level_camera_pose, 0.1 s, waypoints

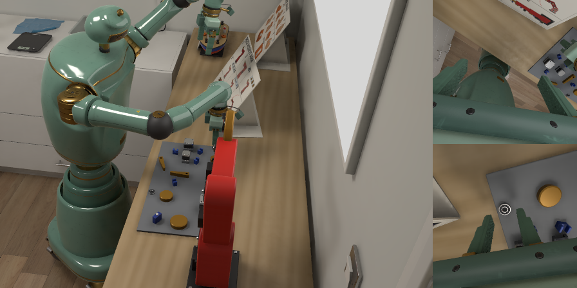R 65 1073 1506, 0 100 1, -9 1 -100, 36. L 4 786 1729, -14 99 1, 28 5 -96, 110. Base. Camera 1128, 4 59 81, 100 -6 0
R516768627500600501491501400036 L501697682486599501528505404110 B500500500

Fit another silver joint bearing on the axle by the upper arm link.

R517774627501600500491500400030 L501697682486599500527504404110
